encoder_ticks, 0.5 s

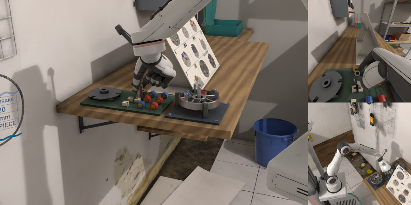R joints -19 29 104 -84 59 148, 731 45 57, 55 1 -83, 7 -100 3, 7, tips 21 45 177, 22 84 178, 9 62 102, -14 57 90, -30 56 81. Torso joints 491. Base. Camera -137 880 473, 65 -67 -37, -72 -69 -1
1830,2376,3236,1093,2724,3737,7,21,45,177,22,84,178,9,62,102,-14,57,90,-30,56,81,491,0,0,2048

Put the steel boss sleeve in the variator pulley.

1820,2238,3333,1119,2764,3689,0,24,61,172,24,68,173,9,62,95,-14,58,83,-30,58,76,491,0,0,2048
